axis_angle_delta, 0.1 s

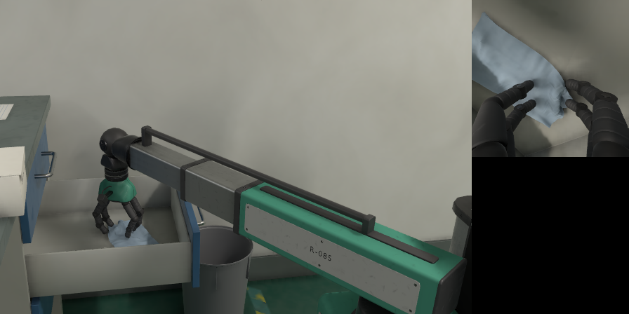R 530 -640 440, 0 -1 -100, 92 -40 1, 50, tips 18 -33 147, 18 33 147, -18 33 146, -18 -33 146. Camera 459 675 1180, -17 -91 -38, -99 16 4

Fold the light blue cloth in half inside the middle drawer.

position: 0.0 0.0 -0.7; gripper: 5.0; thumb: 0.0 0.1 0.0; index: 0.0 0.0 0.0; middle: 0.0 0.0 0.0; ring: 0.0 0.1 0.0
